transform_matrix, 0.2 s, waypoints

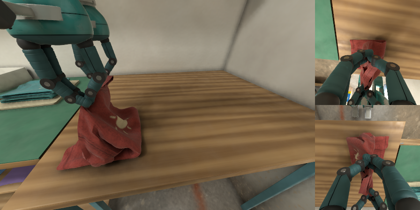R 379 108 158, 0 0 -100, -11 99 0, 0, tips 0 -4 146, 12 -3 145, -12 5 148. L 507 122 155, 0 1 -100, 11 -99 -1, 0, tips 0 6 145, 12 5 143, -12 -7 147. Base. Head -6 34. Camera 196 -9 256, 82 -8 -57, -10 -100 0
right matrix: -0.994 -0.112 0.002 0.379 -0.112 0.994 0.000 0.108 -0.002 -0.001 -1.000 0.158; gripper: 0.000; thumb: 0.000 -0.004 0.146; index: 0.012 -0.003 0.145; middle: -0.012 0.005 0.148
left matrix: 0.993 0.114 -0.005 0.507 0.114 -0.993 0.007 0.122 -0.004 -0.008 -1.000 0.155; gripper: 0.000; thumb: 0.000 0.006 0.145; index: 0.012 0.005 0.143; middle: -0.012 -0.007 0.147
base: 0.000 0.000 0.000
head: -0.099 0.601

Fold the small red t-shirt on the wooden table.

right matrix: -0.994 -0.113 -0.001 0.390 -0.113 0.994 -0.003 0.093 0.001 -0.003 -1.000 0.176; thumb: 0.000 0.022 0.128; index: 0.012 -0.020 0.135; middle: -0.012 -0.021 0.134
left matrix: 0.993 0.114 -0.005 0.518 0.114 -0.993 0.007 0.105 -0.004 -0.007 -1.000 0.173; thumb: 0.000 -0.020 0.129; index: 0.012 0.017 0.136; middle: -0.012 0.017 0.134
